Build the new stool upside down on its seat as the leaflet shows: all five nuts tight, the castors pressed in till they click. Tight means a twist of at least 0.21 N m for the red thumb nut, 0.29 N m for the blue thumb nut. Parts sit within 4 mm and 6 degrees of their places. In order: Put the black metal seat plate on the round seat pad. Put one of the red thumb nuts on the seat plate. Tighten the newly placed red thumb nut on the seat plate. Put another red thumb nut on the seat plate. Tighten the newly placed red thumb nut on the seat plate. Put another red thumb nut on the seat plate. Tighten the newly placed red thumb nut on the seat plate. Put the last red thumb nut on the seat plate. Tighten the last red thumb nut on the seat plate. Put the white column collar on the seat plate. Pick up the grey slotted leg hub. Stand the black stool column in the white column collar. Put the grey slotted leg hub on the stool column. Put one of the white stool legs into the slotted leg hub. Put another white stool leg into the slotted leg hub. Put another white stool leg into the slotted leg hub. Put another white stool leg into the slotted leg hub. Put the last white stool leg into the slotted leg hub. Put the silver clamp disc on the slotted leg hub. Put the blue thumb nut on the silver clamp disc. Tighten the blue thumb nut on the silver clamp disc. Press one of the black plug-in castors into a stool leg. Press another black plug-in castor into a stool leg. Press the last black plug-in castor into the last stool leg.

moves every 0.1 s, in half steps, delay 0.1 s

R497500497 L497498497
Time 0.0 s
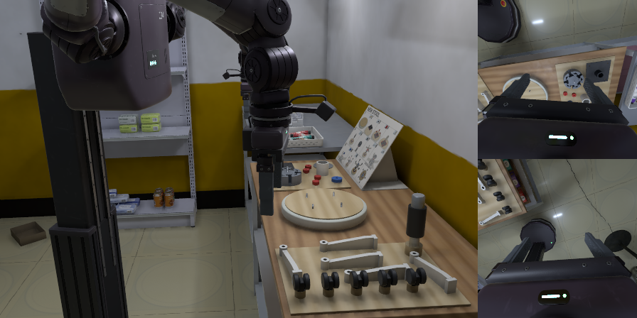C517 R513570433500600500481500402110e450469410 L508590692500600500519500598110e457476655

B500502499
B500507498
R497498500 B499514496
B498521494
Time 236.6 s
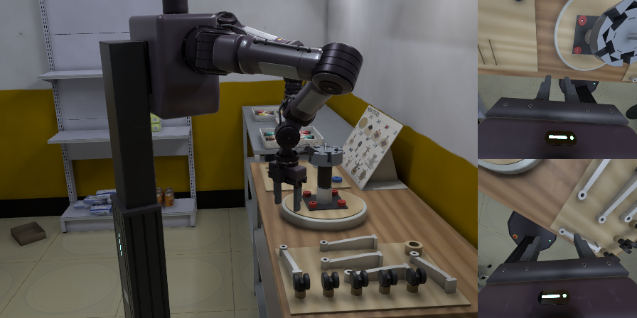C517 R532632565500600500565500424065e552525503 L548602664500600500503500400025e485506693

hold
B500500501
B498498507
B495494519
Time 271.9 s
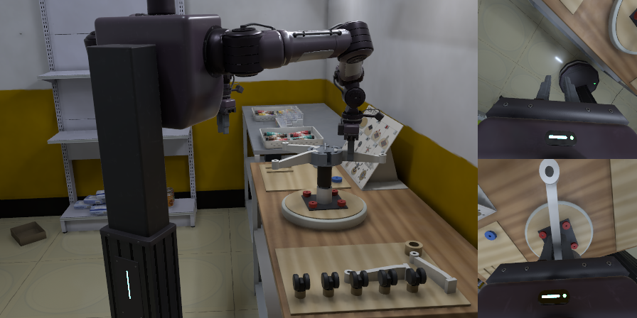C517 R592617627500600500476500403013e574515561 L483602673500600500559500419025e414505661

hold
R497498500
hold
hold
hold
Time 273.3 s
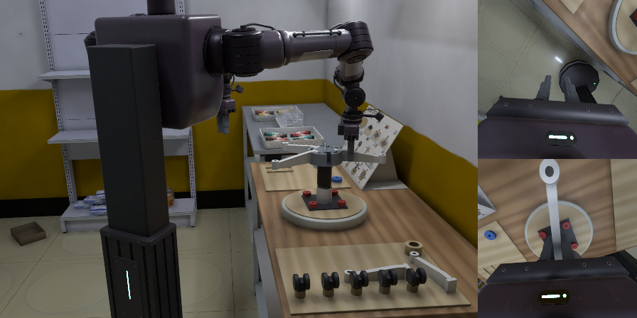C517 R592617627499600500476500403022e574515561 L483602673500600500559500419025e414505661

hold
hold
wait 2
R496474499
R496448496500502500506
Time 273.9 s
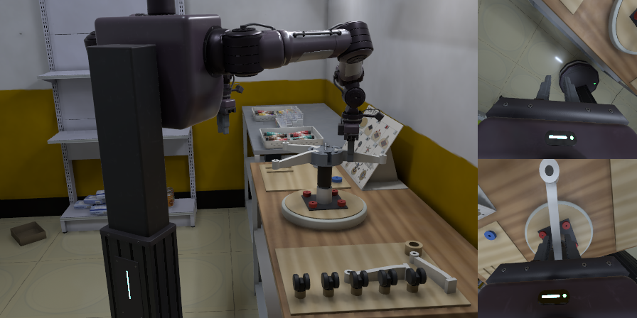C517 R592616627499600500476500403029e574515561 L483602673500600500559500419025e414505661

R497434475499518499500
R497436446499540499500
R498462414500566500500
R501494385500584500500
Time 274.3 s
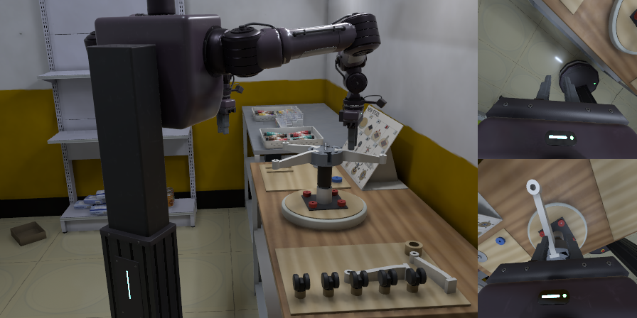C517 R592603619500600500455500410035e576510553 L483602673500600500559500419025e414505661

R502518376500592500500
R500532378500592500500
R498542383500590500500
R500548387500588500500
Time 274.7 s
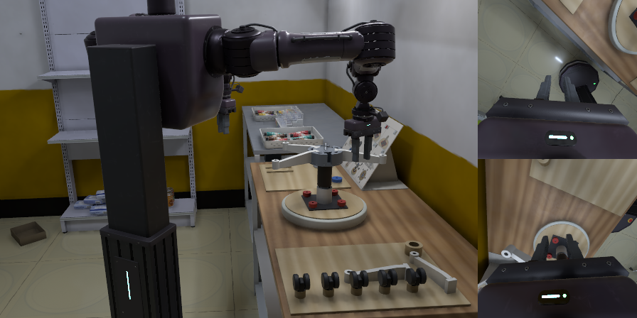C517 R593608592500600500408500460035e578514527 L483602673500600500559500419025e415505661

R500552390500588500500
R500556390500586500500
R500560390500584500500
R498562391500582500500
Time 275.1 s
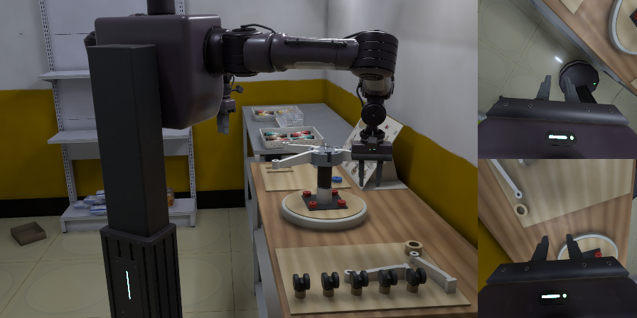C517 R594621568500600500403500526035e573519507 L483602673500600500559500419025e414505661

R498564394500580500500
R500568398500580500500
R500570398499578499500
R501568400499576499500
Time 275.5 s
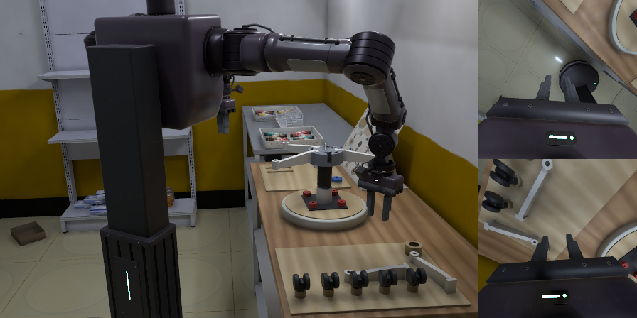C517 R594636545499600500437500577035e567519495 L483602673500600500559500419025e415505661

R500566407500572500500
R500562415501564499500e510494513
R500548435501550499500e513496518
R498530456500534500500e513500516
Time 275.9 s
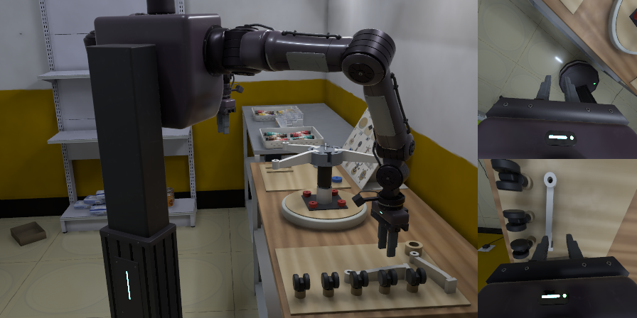C517 R595651525499600500484500599035e566518494 L483602673500600500559500419025e415505661

R496514479499518499500e507502510
Re504500504
hold
R499498499
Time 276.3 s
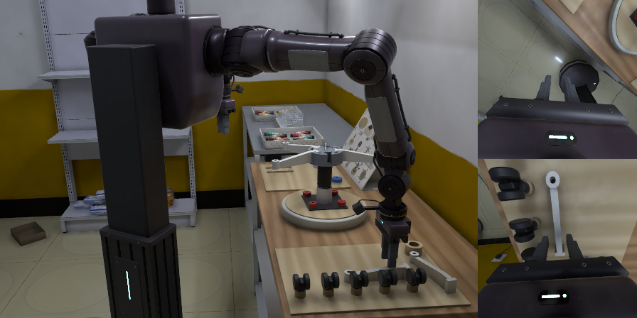C517 R595654521500600500496500600035e567518496 L483602673500600500559500419025e415505661

R499500499
R499516501
R500532503
R499540504
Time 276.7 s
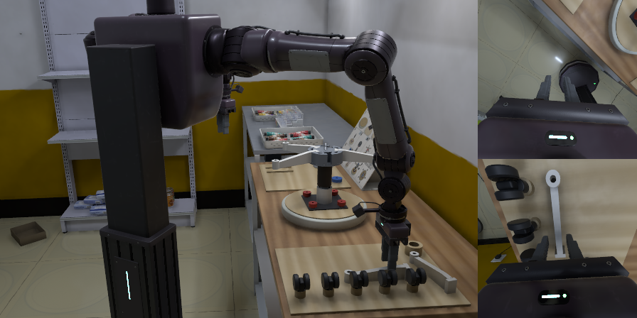C517 R595657521500600500495500600035e568519498 L483602673500600500559500419025e415505661

R499540501501500499500
R497532500e509524528
R496520499e504520516
R494510497
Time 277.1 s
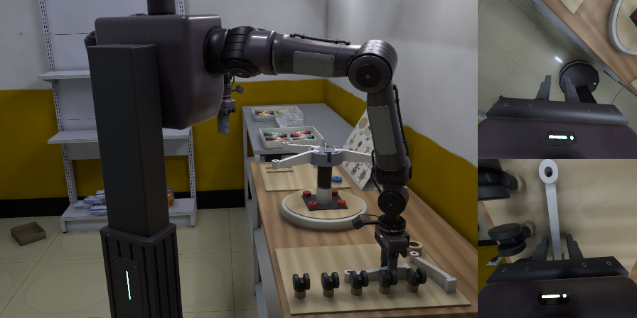C517 R595665521500600500495500600035e572524505 L483602673500600500559500419025e415505661

hold
hold
R500496500500500500465
hold
R499498499
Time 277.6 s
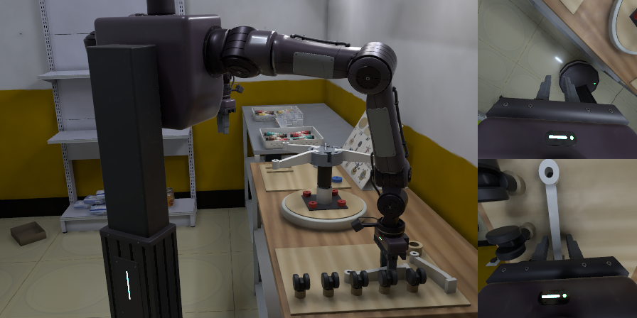C517 R595666521500600500495500600035e572525506 L483602673500600500559500419025e415505661

hold
hold
hold
hold
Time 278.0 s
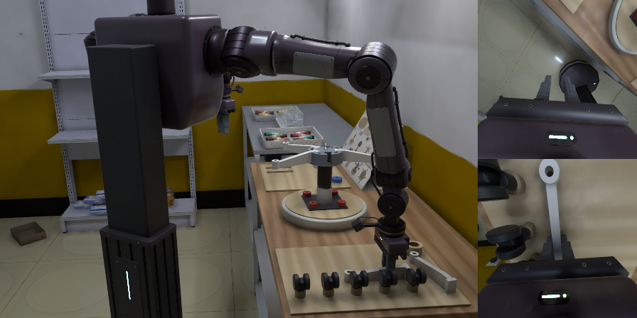C517 R595666521500600500495500600014e572525506 L483602673500600500559500419025e415505661

hold
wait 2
R497474500
R497448500
R497436503500498500500
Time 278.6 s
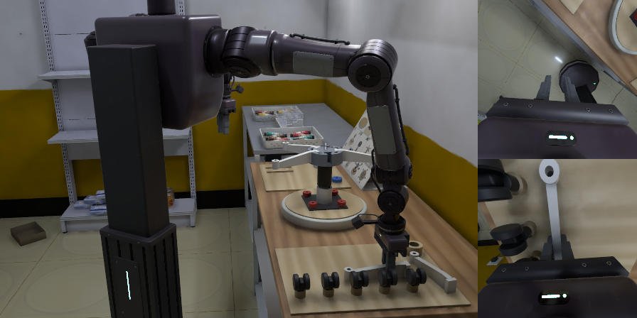C517 R595662521500600500495500600013e571524504 L483602673500600500559500419025e415505661

R494432509500494500500
R489426534500482500500
R485422561500470500500
R480418576499462501500
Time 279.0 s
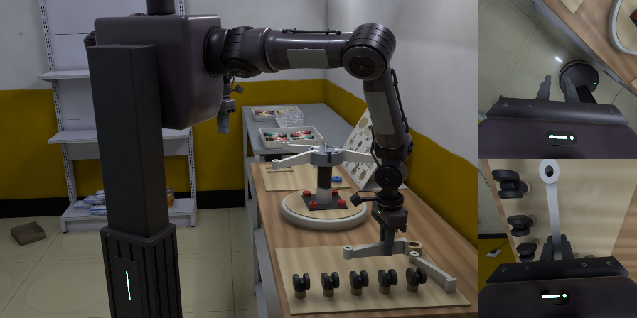C517 R593647527500600500485500599013e566515494 L483602673500600500559500419025e414505661

R479416581499458501500
R476416584500456500500
R476418586501456501500
R475422588499454501500
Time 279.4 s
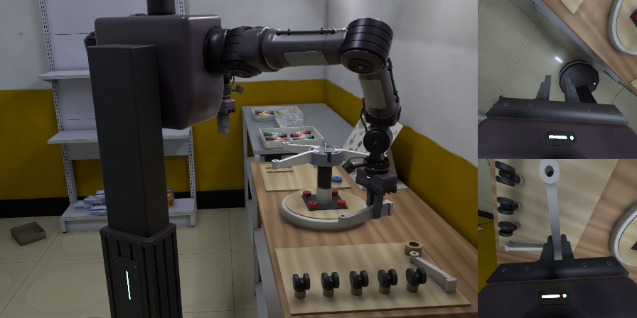C517 R589628545500600500454500589013e564512491 L483602673500600500559500419025e415505661

R473426592499452501500
R475432596500452500500
R473436600500450500500
R472440602500448500500
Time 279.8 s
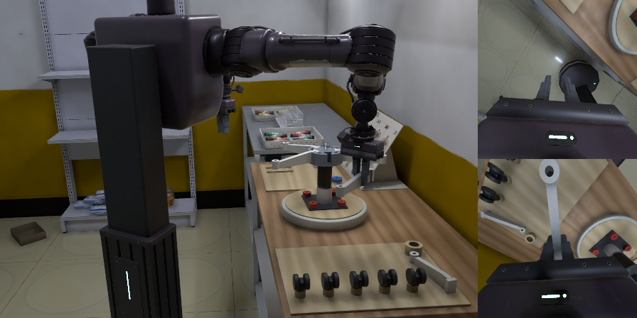C517 R584613566500600500425500567013e568515497 L483602673500600500559500419025e415505661

R471448603500448500500
R472462599499450501500e534518590
R472474593499452501500e529502596
R475484593500452500500e522488598
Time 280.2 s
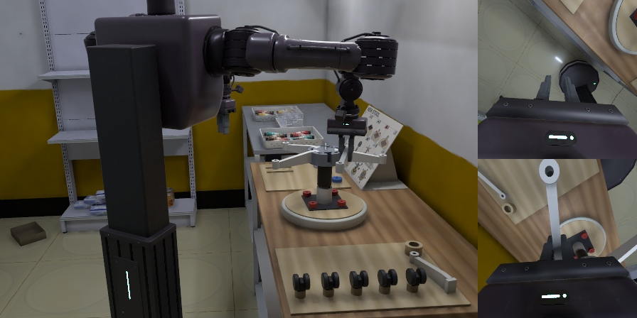C517 R578603588499600499405500532013e575520514 L483602673500600500559500419025e415505661

R473496595501450499500e514482602
R476506584501456499500e507478592
R480512559500470500500e502482572
R489510531501482501500e497488542
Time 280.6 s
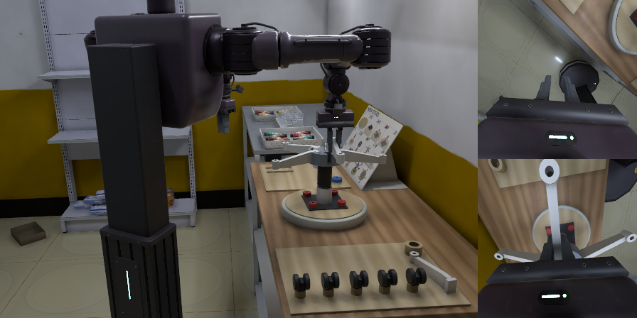C517 R573603607500600499400500498013e578517535 L483602673500600500559500419025e415505661

R496504510
hold
R497498497
hold
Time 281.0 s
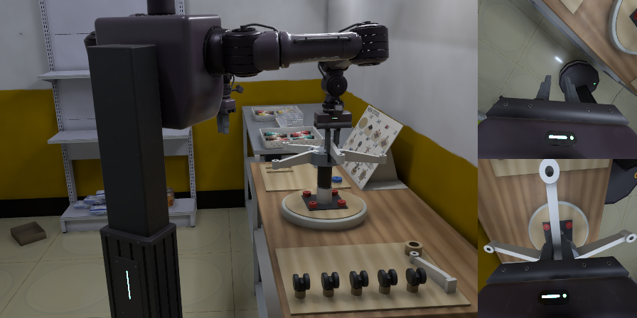C517 R573604610499600500400499493013e578515540 L483602673500600500559500419025e414505661

R496500501
R497504500
R499508499e499494513 Le506504500
R499508499e499490513
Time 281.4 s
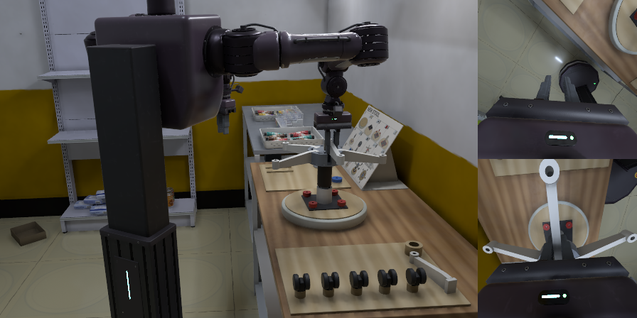C517 R573606610499600500400499493013e578515540 L483602673500600500559500419025e415505661

R499506499e499494513
R499506499
R499506499
R497508497
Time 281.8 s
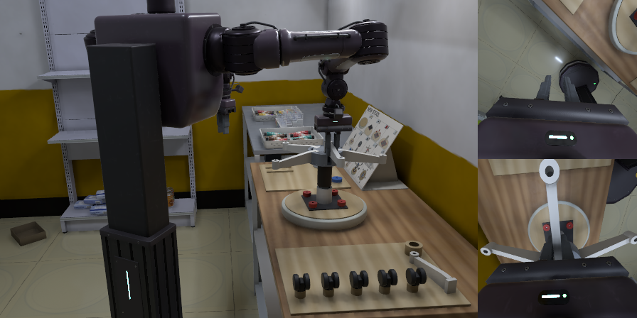C517 R573608610499600500400499493013e578514541 L483602673500600500559500419025e415505661

R496508499
R496508499
R497508500
R499508499
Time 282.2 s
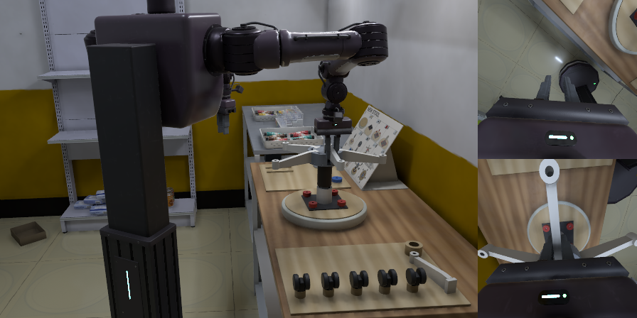C517 R573610610499600500400499493013e578515541 L483602673500600500559500419025e415505661

R497508497
R496508499
R497508500
R497508500
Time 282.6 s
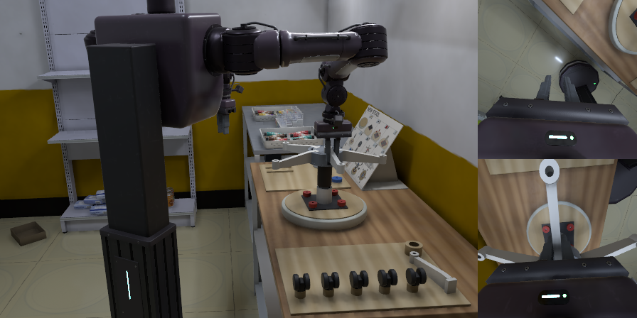C517 R573612610499600500400499493013e578516542 L483602673500600500559500419025e415505661

R497508500
R497508497
R497508497
R499508499
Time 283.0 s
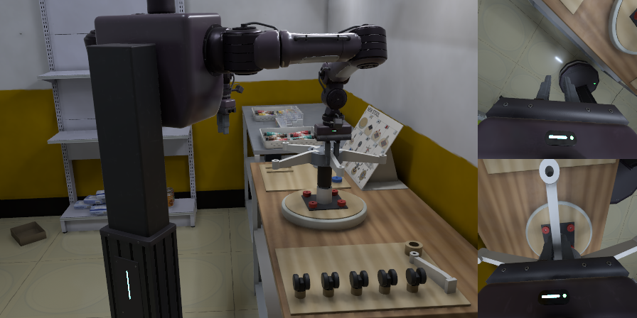C517 R573615610499600500400499493013e578516542 L483602673500600500559500419025e415505661

R497508500
R497508500
R497504500
R496498499
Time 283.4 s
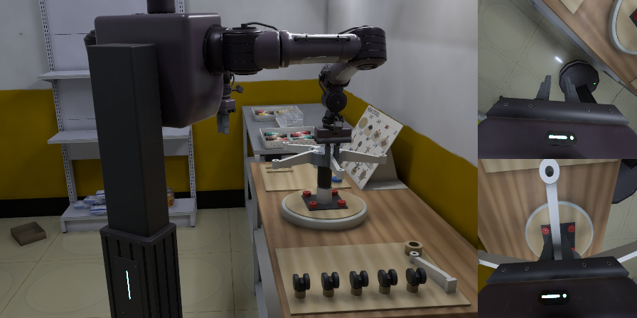C517 R573617611499600500400499493013e578517543 L483602673500600500559500419025e415505661

hold
hold
hold
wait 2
R497498497500500500516
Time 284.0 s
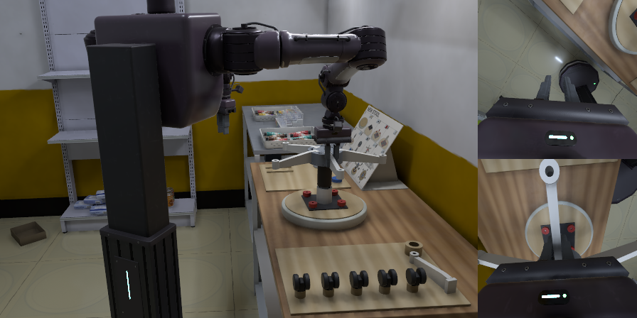C517 R573617611499600500400499493013e578517543 L483602673500600500559500419025e415505661

hold
R499498499499500499500
hold
hold
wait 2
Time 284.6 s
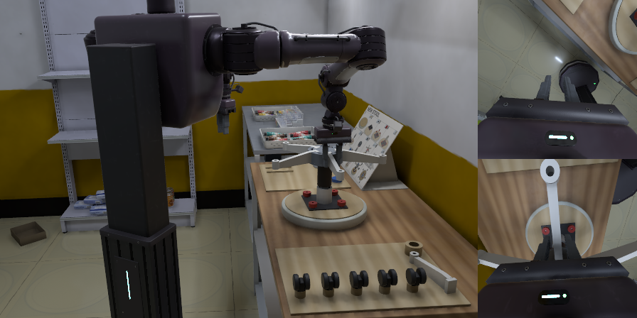C517 R573617611500600499400500493029e578517543 L483602673500600500559500419025e415505661

hold
R496472499
R497446497500502500506
R503426489500510500500e501472482
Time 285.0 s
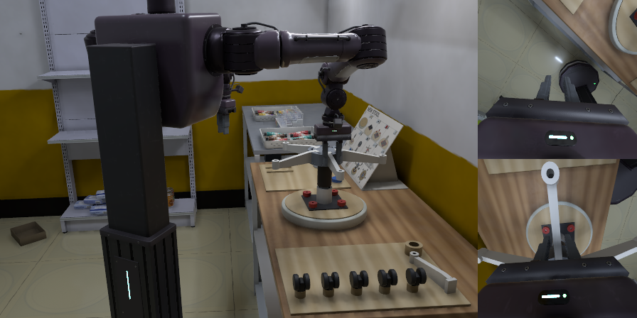C517 R573613611500600500400500493029e578517543 L483602673500600500559500419025e415505661

R511422472500522500500e500456469
R530442442500550500500e498468445
R546470414500576500500e495498422
R553502398500588500500e491518412
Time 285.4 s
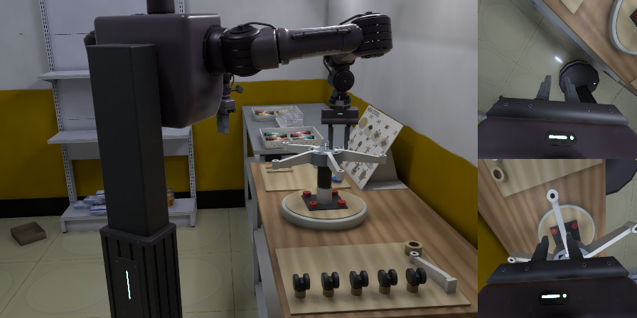C517 R578599602500600500402500522035e578510533 L483602673500600500559500419025e415505661

R555524397500590500500
R551538401499588499500
R549544405499586499500
R549550408499584499500
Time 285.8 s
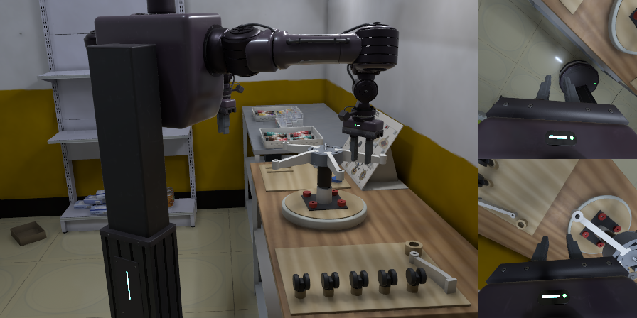C517 R591605579500600500438500579035e575515513 L483602673500600500559500419025e415505661

R548554409500582500500
R546556411500580500500
R546558411499578499500
R546560411500578497500
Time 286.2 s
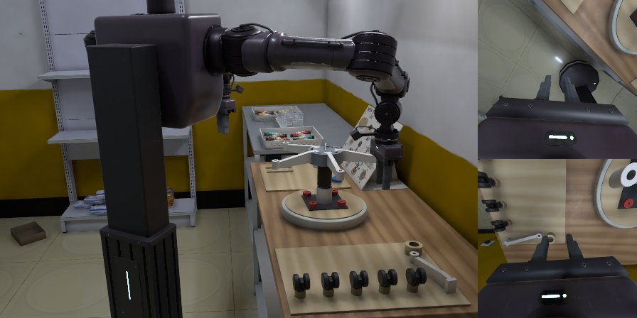C517 R602618560499600500497500600035e570519501 L483602673500600500559500419025e414505661

R545562412500578497500
R545564415500576500500
R544566416500574500500
R545566418500574497500
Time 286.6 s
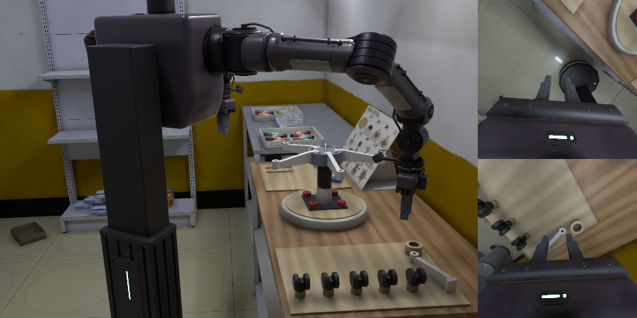C517 R613633540499600500554501584035e569519499 L483602673500600500559500419025e414505661

R544564419500574497500
R541560422500570497500
R535556431500562497500e517530548
R524544448501548499500e511534537
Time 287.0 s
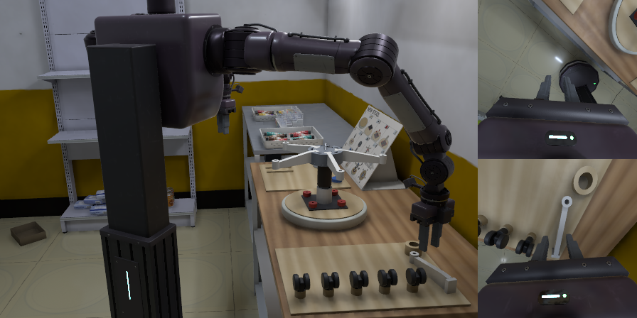C517 R623647523500600500590500544035e572521506 L483602673500600500559500419025e414505661

R514532460500534500500e506532528
R507512482500518500500
hold
R497498500
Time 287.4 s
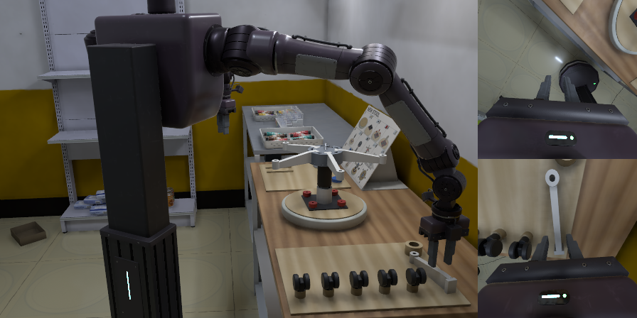C517 R626653516499600500597501524035e574526511 L483602673500600500559500419025e414505661

R497498500
R499500499
R500516500500500497500
R500534503
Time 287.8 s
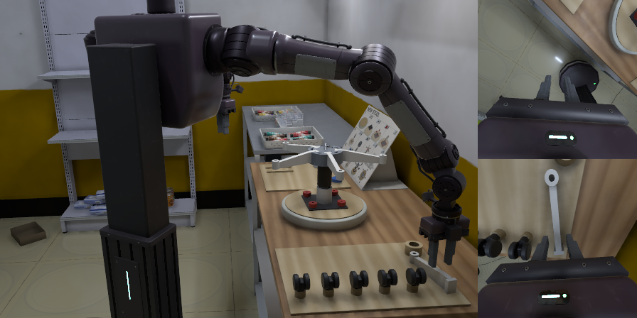C517 R627654516500600500597500524035e574527512 L483602673500600500559500419025e414505661

R497542503
R496540501
R497532500
R497522500
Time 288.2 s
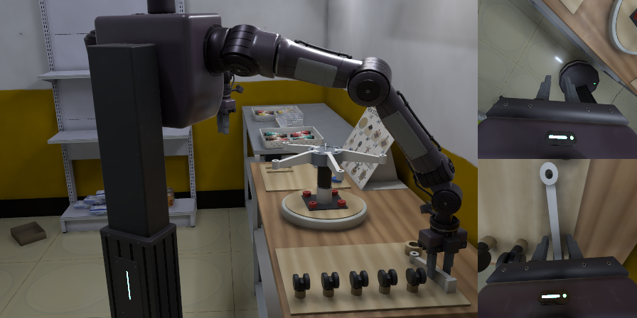C517 R627663517500600500597500524035e574534517 L483602673500600500559500419025e414505661

hold
hold
hold
R497498500500500500465
hold
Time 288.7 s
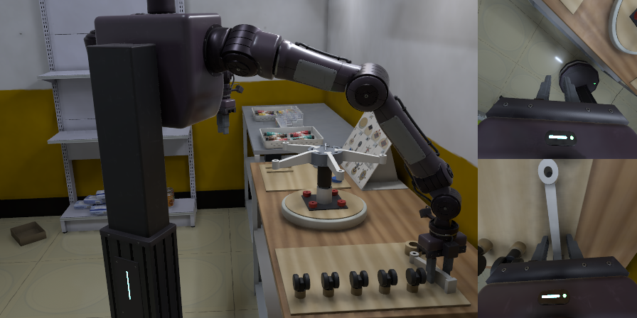C517 R627666517500600500597500524035e573537519 L483602673500600500559500419025e414505661

hold
hold
hold
hold
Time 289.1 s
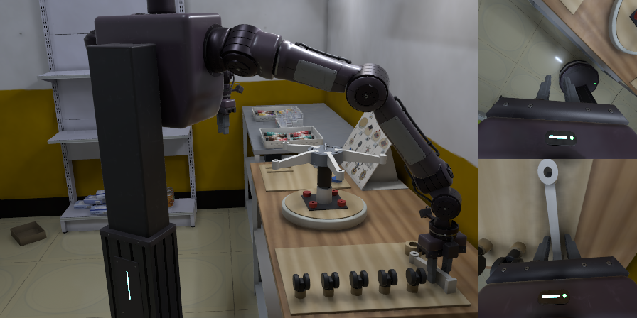C517 R627666517500600500597500524023e573538519 L483602673500600500559500419025e414505661

hold
hold
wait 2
R499472499
R499448499
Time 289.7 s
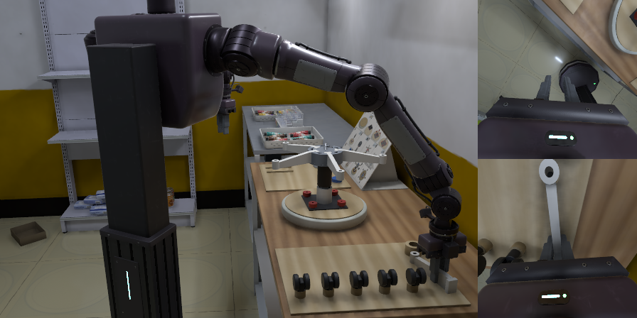C517 R626665517500600500597500525013e573538519 L483602673500600500559500419025e414505661

R497434500
R494428506
R493420524500504500500
R490414547500508500500
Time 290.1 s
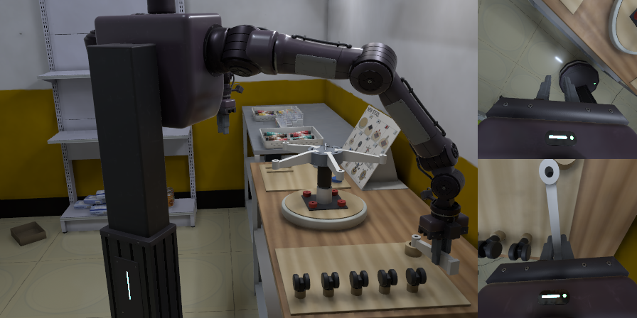C517 R626651518501600500597499524013e574526511 L483602673500600500559500419025e414505661

R489410565500510500500
R488408575500512500500
R486412582499514501500
R483416588499516501500
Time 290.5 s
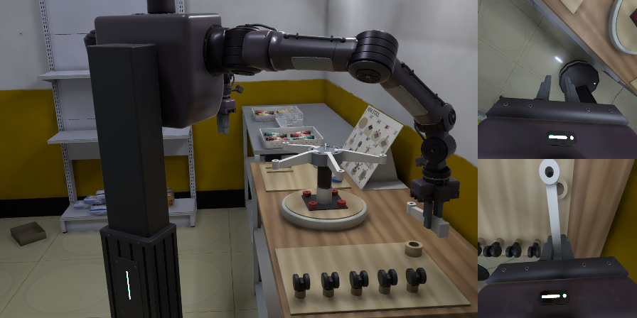C517 R624631533501600500599499516013e570519502 L483602673500600500559500419025e414505661

R482422592500516500500
R479428595501516501500
R478432599501516501500
R475438602500516500500
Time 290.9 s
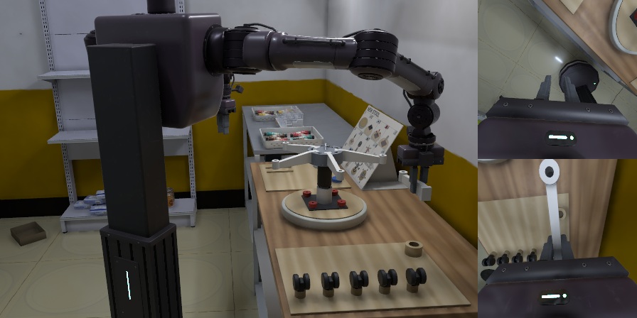C517 R621615553501600500600499504013e571518503 L483602673500600500559500419025e415505661

R472444605500518500500
R468450606500518500500
R466458608500518500500e521492575
R462464609500518500500e519486583
